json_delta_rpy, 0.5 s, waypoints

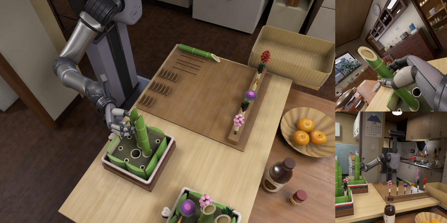R 442 -533 208, 98 19 1, 19 -98 1, 21, tips 14 22 105, 19 55 106, 4 55 105, -8 36 47. Base. Camera 733 -823 851, -29 48 -83, 89 46 -4

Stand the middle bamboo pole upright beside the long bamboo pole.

{"arm": {"position": {"x": 0.0, "y": 0.0, "z": -16.0}, "rotation": {"roll": -0.4, "pitch": 0.2, "yaw": 0.0}, "grip": 0.08, "thumb": {"thumb_x": 1.0, "thumb_y": 25.0, "thumb_z": -9.0}, "index": {"index_x": -1.6, "index_y": -13.6, "index_z": -4.2}, "middle": {"middle_x": 0.7, "middle_y": -12.2, "middle_z": -5.1}, "ring": {"ring_x": 0.0, "ring_y": 0.0, "ring_z": -0.1}}, "base": {"forward": 0.0, "left": -0.1, "turn_left": 0.0}}
